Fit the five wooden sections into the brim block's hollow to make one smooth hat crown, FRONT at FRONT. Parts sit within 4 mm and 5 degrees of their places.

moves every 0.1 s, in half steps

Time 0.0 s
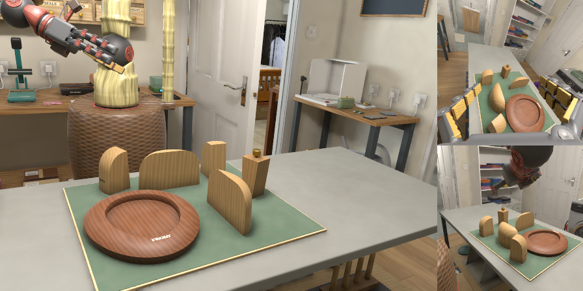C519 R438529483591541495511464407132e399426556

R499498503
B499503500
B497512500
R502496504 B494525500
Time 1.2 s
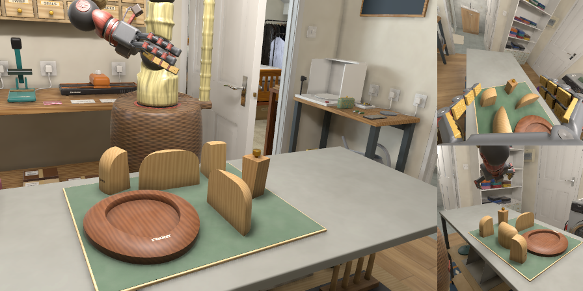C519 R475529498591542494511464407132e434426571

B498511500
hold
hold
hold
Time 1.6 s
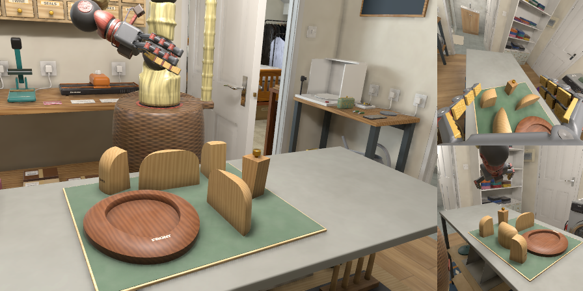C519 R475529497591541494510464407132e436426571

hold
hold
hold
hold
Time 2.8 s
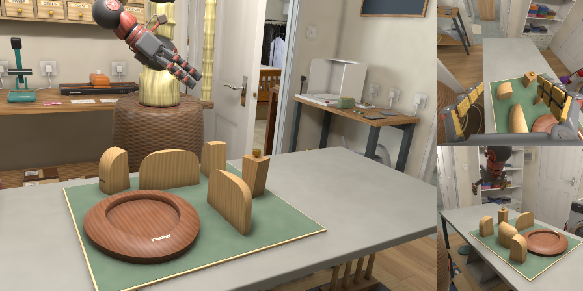C519 R483542505575565515530487406120e441425571

R537574528510482565500
R536562512498484564500
R535550497488486558500
R532528487482490543500
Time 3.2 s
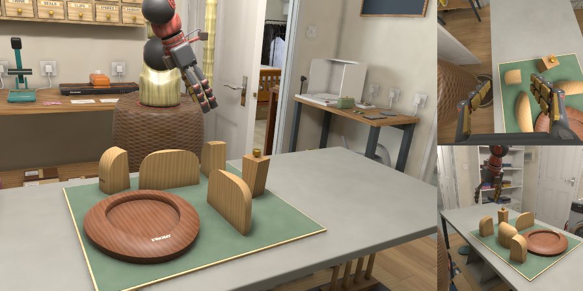C519 R491555506538590520543502410098e449424571

R526514486484494529500
R516504492488498516500
R505500497492500506500
hold
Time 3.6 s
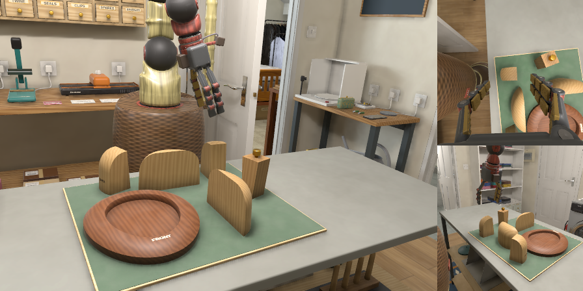C519 R494557504527595514545500411098e452424572

R498496501
hold
hold
hold
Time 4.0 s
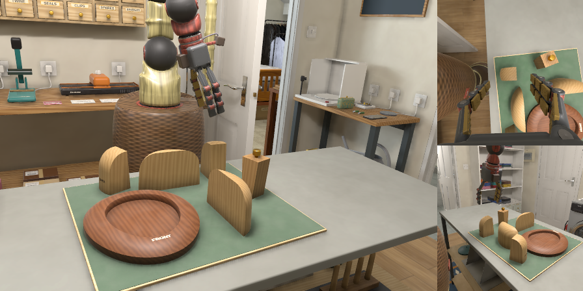C519 R494557504528595514545500411098e452424572

hold
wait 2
R495496503
R493494504
hold
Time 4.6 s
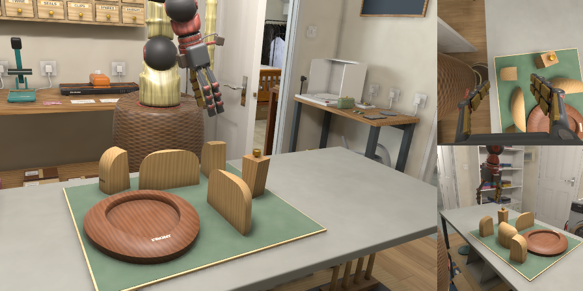C519 R494556504528595514545500410098e452424573

hold
hold
hold
R499504503e502510492
R499520503e503524494
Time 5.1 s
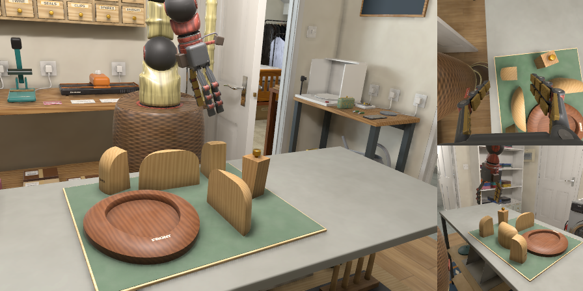C519 R494556504528595514545500411098e452424573

R497538504e502540492
R496548502e503548489
R496550502e503548489
R498546501e502546492
